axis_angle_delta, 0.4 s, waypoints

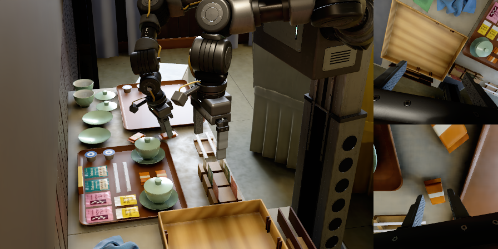R 443 -212 31, -26 -2 -96, 6 -100 0, 45. L 564 387 345, 0 0 -100, 0 -100 0, 110. Base. Camera 1005 1289 949, -34 -80 -49, -92 39 0

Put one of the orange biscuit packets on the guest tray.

right position: -0.4 -0.1 -1.4; rotation: 0.88 -0.47 0.06 0.5; gripper: 3.9
left position: 0.0 0.0 0.0
